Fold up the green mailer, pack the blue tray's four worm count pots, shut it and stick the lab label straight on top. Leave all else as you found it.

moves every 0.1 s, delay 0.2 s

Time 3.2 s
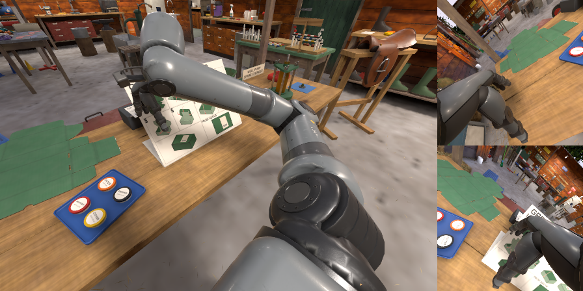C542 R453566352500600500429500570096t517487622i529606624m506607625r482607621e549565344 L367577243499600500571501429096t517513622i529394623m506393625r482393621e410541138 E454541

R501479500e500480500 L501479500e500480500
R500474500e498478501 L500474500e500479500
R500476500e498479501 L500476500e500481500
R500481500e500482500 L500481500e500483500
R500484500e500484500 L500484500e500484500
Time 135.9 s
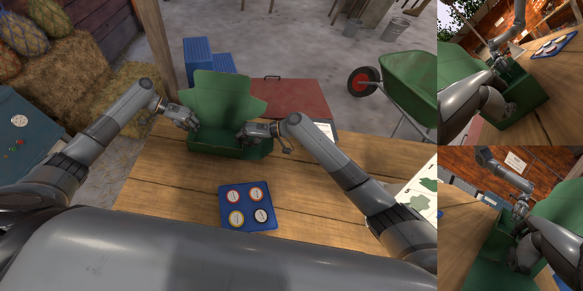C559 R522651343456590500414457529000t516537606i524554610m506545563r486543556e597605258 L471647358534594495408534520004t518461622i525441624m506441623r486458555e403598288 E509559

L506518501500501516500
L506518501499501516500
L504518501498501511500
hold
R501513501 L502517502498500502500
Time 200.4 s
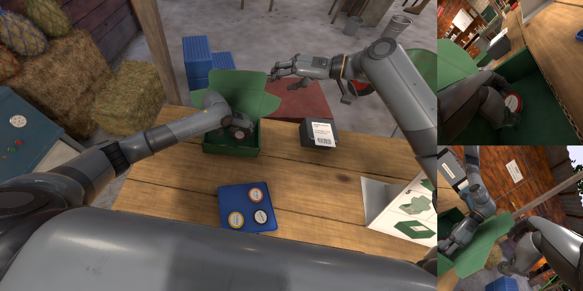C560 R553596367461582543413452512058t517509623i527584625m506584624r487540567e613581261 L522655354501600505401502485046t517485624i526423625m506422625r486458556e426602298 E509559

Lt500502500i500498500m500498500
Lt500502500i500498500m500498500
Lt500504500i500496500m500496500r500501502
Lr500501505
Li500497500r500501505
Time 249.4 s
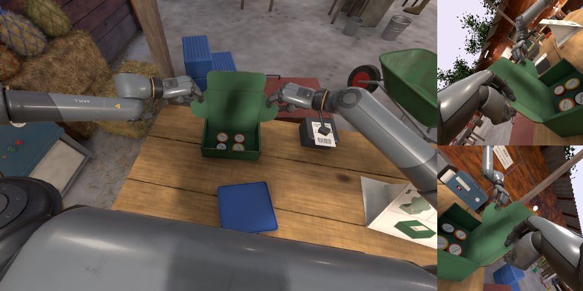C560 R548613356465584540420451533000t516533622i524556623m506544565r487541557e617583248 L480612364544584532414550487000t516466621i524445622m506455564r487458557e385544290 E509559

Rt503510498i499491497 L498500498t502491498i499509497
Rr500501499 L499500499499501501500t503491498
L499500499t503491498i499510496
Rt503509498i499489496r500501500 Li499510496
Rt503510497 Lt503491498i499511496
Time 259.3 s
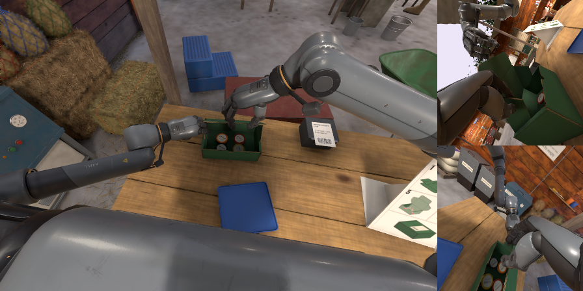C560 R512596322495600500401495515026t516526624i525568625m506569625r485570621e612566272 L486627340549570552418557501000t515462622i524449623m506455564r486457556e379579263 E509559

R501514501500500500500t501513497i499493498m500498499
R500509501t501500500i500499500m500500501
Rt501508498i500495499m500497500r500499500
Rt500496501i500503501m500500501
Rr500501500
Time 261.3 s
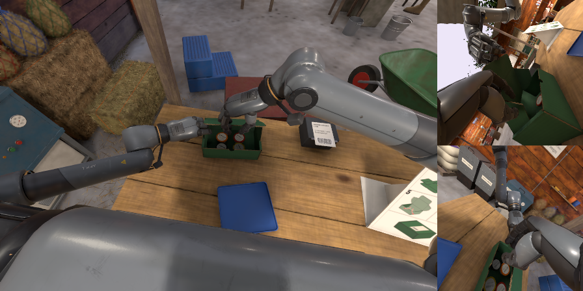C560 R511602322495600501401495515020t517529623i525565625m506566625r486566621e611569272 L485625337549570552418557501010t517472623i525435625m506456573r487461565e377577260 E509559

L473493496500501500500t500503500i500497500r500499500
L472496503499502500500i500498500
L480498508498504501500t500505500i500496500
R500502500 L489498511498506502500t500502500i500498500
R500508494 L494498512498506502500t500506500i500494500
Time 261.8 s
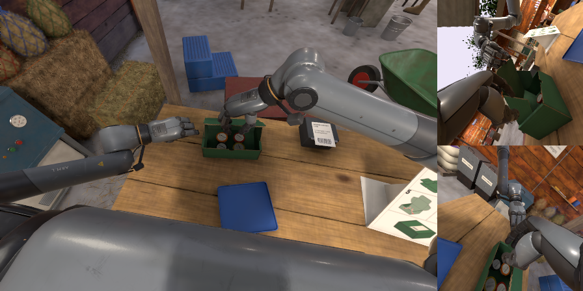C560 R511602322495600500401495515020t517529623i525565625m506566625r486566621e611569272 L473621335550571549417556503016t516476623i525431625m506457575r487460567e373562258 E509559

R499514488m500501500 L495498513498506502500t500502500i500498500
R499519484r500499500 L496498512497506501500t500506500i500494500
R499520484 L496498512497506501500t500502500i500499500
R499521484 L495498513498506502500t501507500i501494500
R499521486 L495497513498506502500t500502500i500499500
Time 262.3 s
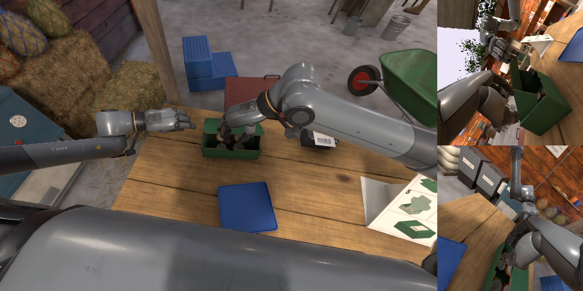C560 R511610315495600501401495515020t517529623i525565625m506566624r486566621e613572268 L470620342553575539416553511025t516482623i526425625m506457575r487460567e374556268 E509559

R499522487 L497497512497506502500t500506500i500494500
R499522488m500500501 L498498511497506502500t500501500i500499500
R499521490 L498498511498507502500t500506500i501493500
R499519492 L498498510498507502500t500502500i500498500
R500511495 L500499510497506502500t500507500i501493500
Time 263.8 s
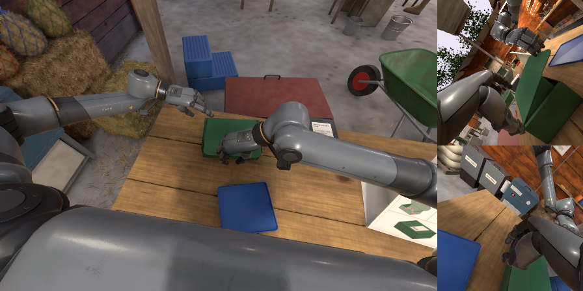C560 R510623308495600500401495515020t517529623i525565625m506565624r486565621e614578261 L486623358553584510418548533056t517503624i528404626m506457575r487460567e393566299 E509559

L537509509498505502500
L537509509498506502500t500506499i500494499
L535510508498506502500t500501500i500500501
L528512505499504501500t500504499i500497499
L520514503500502501500
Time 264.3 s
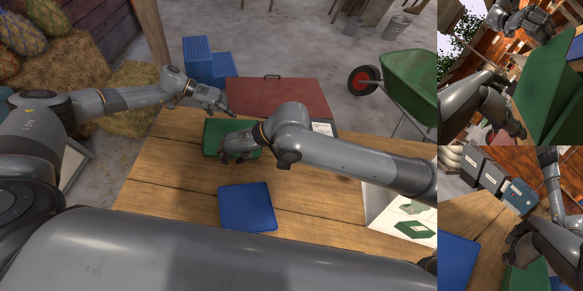C560 R510623308495600500401495515020t517529623i525565625m506565624r486566621e614578261 L506628363551586500421547539068t516511622i529396624m506457575r487460567e413572311 E509559

L512516500500501500500
L507516498
L504517497
L503516498
L502510498
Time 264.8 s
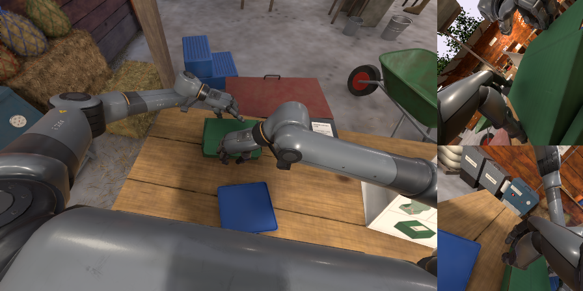C560 R510623308495600500401495515020t517529623i525565625m506565624r486566621e614578261 L513638363551586499422547541069t515513622i529398625m506457575r487460567e421577313 E509559

Lt502499501
hold
Lt503499501
hold
Rm500501501 Lt504499501
hold
R501499500r500499500
Lt504499501
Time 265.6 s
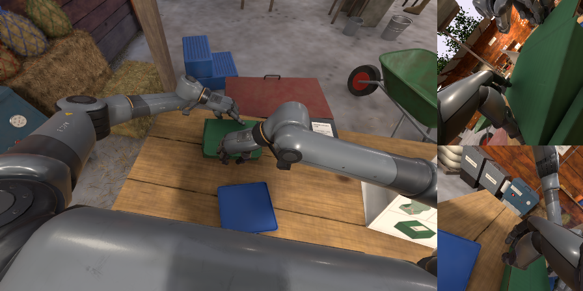C560 R510623308495600500401495515020t517529623i525565625m506565625r486566621e614578261 L513639363550586499422546541069t516513622i529398625m506457575r487460567e422578313 E509559

R500500500m500501500
Rr500501500
Rr500501500
R501505499 L502503499500499504500t503497501
R502513497500499500500 L503506499500498511500
R503519497500498500500 L503506499500498511500
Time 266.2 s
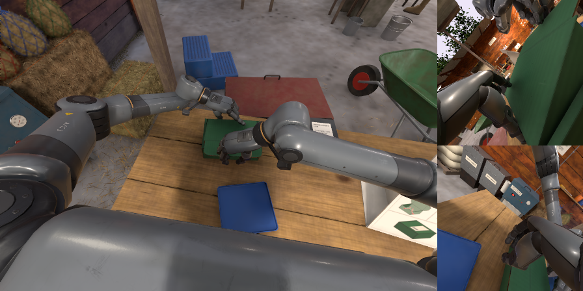C560 R510625308495600500401495515020t517529623i525565625m506565624r486566621e614578261 L514640363546589500419542541070t517514621i529398625m506457575r487460567e423578313 E509559

R502520498500498501500 Li500497499
R500520500500497501500 L502504499500499502500
R498520502500496500500
R498521505500496500500 Lt503497501
R498520507500497500500m500502501
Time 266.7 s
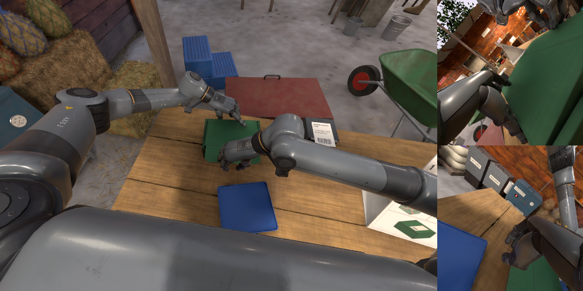C560 R510634307495600500401495510020t517529623i525565625m506565624r486566621e613582260 L514641363539592500416536540071t517513621i529395624m506457575r487460567e423575315 E509559

R499520509501498500500m500503501
R500519510 Li500499500
R501520509 Lt505496501i500499500
R501521505m500500499r500502502 Lt505497501i500501500
R501517502m500499500 Lt505498500i500501500
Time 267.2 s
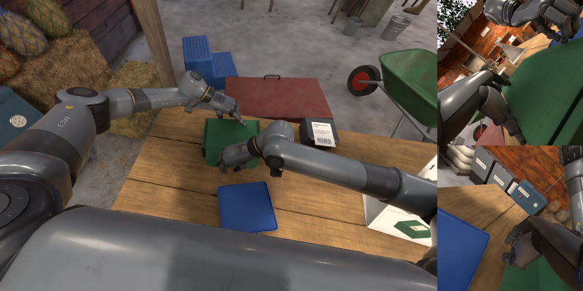C560 R510646310494600500400494506021t517529623i525565625m506567625r486564620e610586261 L514641363539592500416535540071t516513621i529394623m506457575r487460567e424575315 E509559

Rr500503502 Lt505501500
R501505500m500499500 Lt504503499
Rr500504502 Lt505504499i501496499
Li501495498
R498501497r500504502 Li501494498
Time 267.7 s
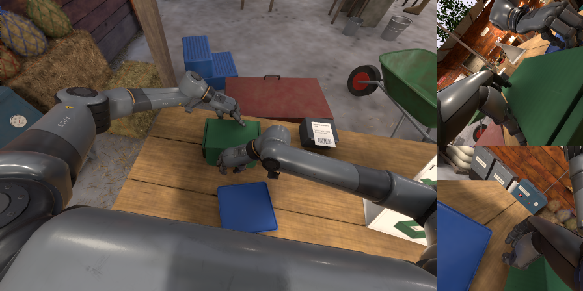C560 R510649310494600501400494506020t517529623i525565625m506566625r486564621e609588260 L514641363539592500416535540073t516517619i529398625m506457575r487460567e424575315 E509559

R493500490e500500500 L500501498i500497499
R489497485r500504501 L499501498500499500500
R487493483
R487491483 Lt502499500i500501500
R488488486r500501500
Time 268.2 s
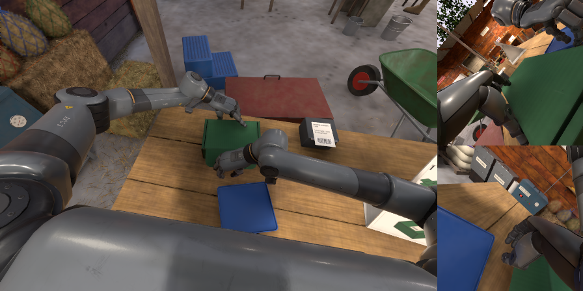C560 R505647303495600500400495506020t517529623i525565625m506566625r486568622e609589260 L514641363538592500415535540077t519519618i529394624m506457575r487460567e423574315 E509559

R490485490 L500499500500499497500t500499500
R492483496r500498499 L499497500500500493500t500499501
R494486499 L499497500500500492500t499499501
Rr500498499
R500498500 Lt498498501
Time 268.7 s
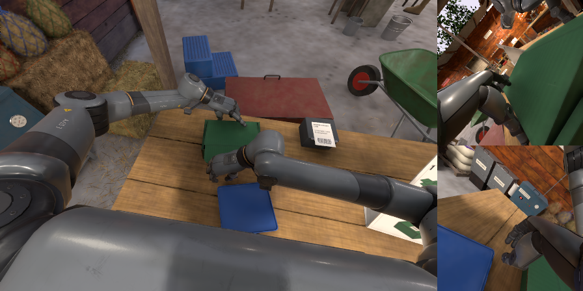C560 R501640300495600500400495506020t517529623i525565625m506566625r486567621e608589261 L514640363546589500418542540075t519518619i529395623m506457575r487460567e422577313 E509559

Lt498496502
Lt499496502
Lt500497502
hold
hold
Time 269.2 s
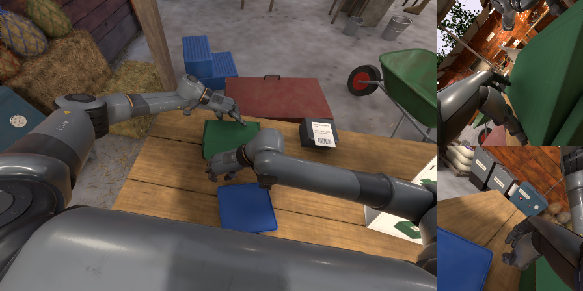C560 R501639300495600500400495506020t517529623i525565625m506566625r486566621e608589261 L514640363546589500418542540071t517513622i529395623m506457575r487460567e422577313 E509559

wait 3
Li500501500
Li500502500
Li500504501
Li500505501
Li500506502
Li499506502
Li499507502
Li499508502
L499501500500500500500
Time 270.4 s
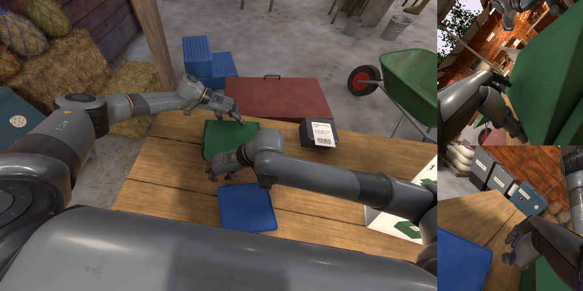C560 R501640300495600500400495506020t517529623i525565625m506566625r486566621e608589261 L514640363547588500419543539068t517513622i528401625m506457575r487460567e422577313 E509559

Li499508502
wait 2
R499494500
R499485500500501500500
R499486505 L498500500500500496500
R500494512 L497497500499501491500
R500500515 L497495500499501487500
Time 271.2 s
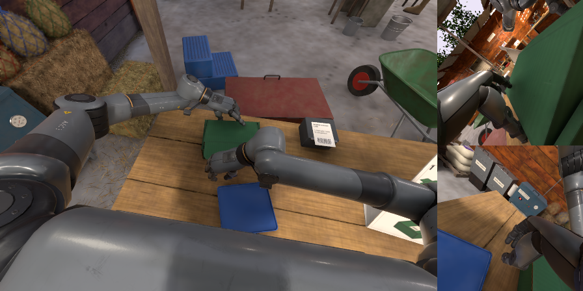C560 R501636300495600500400495507020t517529623i525565625m506566625r486566621e608588263 L514640363548588500419544539067t517513622i528403626m506457575r487460567e421578313 E509559

R501503517 L497494500500500486500i501494499
R502506518r500499500 L498497499500500490500i501489497
R502506518 Li501489497
R502505518 L501500499499500499500t504499501
R502505519
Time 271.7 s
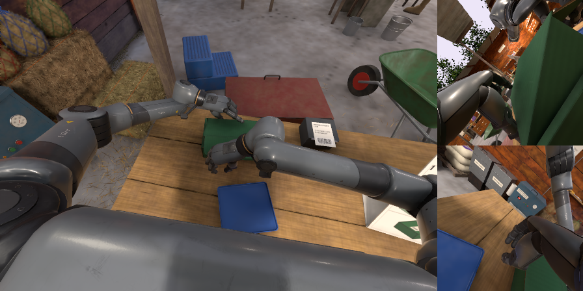C560 R501637309494600500400494506020t517529623i525565625m506566625r486566621e606587266 L513637363564577499430559540070t514514621i529398625m506457575r487460567e421584310 E509559

R502504519 Lt505498501
R502502519 Lt505497502i500499500
R502500518
R502500517 Lt505497501
R501500512
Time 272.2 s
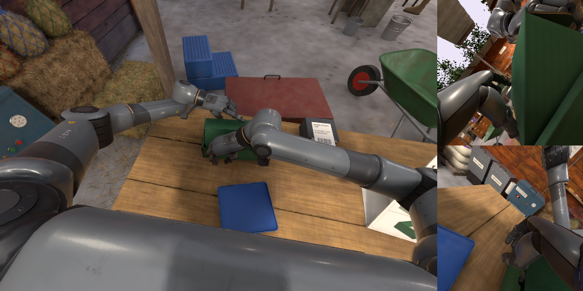C560 R502638317494600500400494507020t517529623i525565625m506566625r486565621e604586270 L513637363564577498430559540071t516513622i529394624m506457575r487460567e422584310 E509559

hold
hold
Lt503501500
Rr500501500
Lt502501500
Li500501500
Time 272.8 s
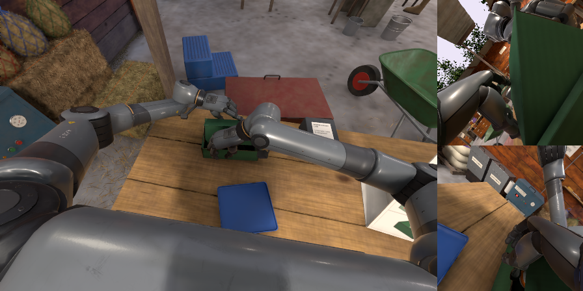C560 R502638320495600500400495507020t517529623i525565625m506566625r486565621e603586271 L513637363564577498430560540070t518512622i529394624m506457575r487460567e422584310 E509559

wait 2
Lt502500500
hold
Lt501500499
hold
Lt501500499
R500500502 Lt501500500
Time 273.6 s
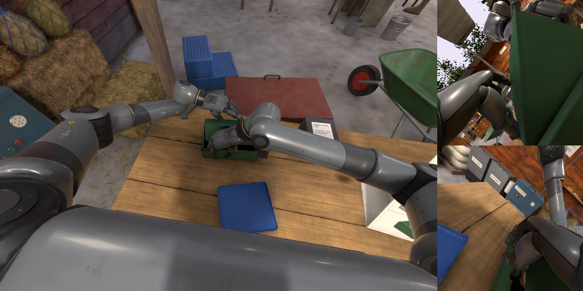C560 R502638321495600500400495507020t517529623i525565625m506566625r486566621e603586272 L513637363564577498430560540070t518512621i529395623m506457575r487460567e422584310 E509559

Lt501499500
Lt501497501i500501500
Lt501496501i500502500
Li500503501
Li499505502
Li499506502
Lt501499500i499508502
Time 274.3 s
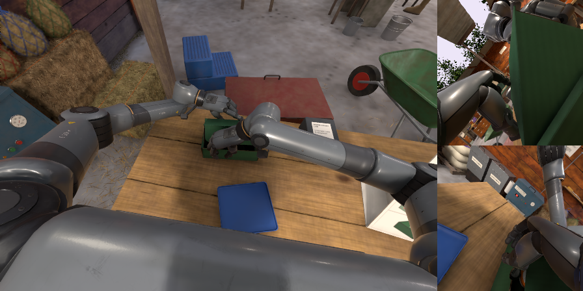C560 R502638321495600500400495507020t517529623i525565625m506566625r486566621e602586272 L513637363564577498430560540066t517509622i529396624m506457575r487460567e422584310 E509559

Li499508502
L500501499i499507502
Rr500500501 Li499507502
Li499507501
Li499507501
hold
Rr500500499 Li499506501
Li499506502
Li499507502
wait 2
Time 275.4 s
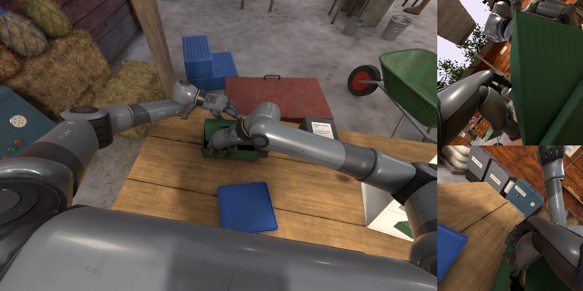C560 R502638321495600500400495507020t517529623i525565625m506566625r486566621e602586272 L513636363565576498430560539062t518508622i528402626m506457575r487460567e421584310 E509559

hold
Li499505501
Rr500499500
Li500504500
hold
Li500503500
Li500504501
hold
Li500505501
L501503498501500503500i499506501
R501501501 L502505498501500509500
L503508498501500513500
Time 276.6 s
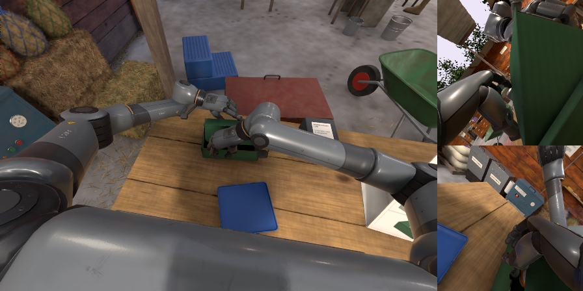C560 R502638321495600500400495507020t517529623i525565625m506566625r486565621e602586272 L513636363565576498430560539062t518508622i528402625m506457575r487460567e421583310 E509559

R501500502r500501500 L504510498501500515500
L504510499501500515500i499507502
L504511499502501515500
L503511498502501513500i499509502
L502509498501500508500
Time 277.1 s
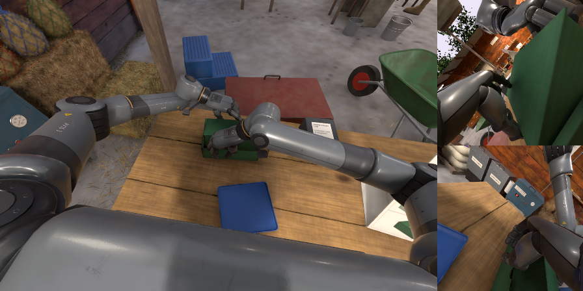C560 R502638321495600500400495507020t517529623i525565625m506566625r486566621e602586272 L514639363547588499419543540063t517508622i528401625m506457575r487460567e423576314 E509559

Li499509501
hold
hold
hold
Li499510502
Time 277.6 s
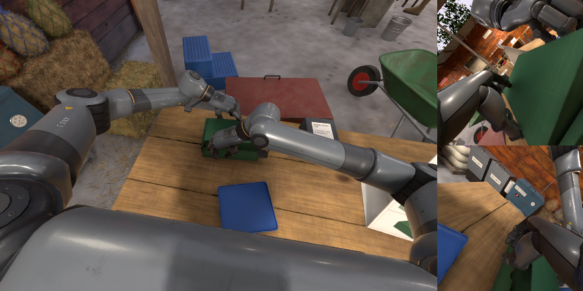C560 R502638321495600500400495507020t517529623i525565625m506566625r486566621e603586272 L514639363541591499417538540063t517508622i528400625m506457575r487460567e424575315 E509559

Lt502500500
hold
hold
hold
hold
hold
Lt503500501
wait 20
R501498497
R501496492
R500496488
R499496487
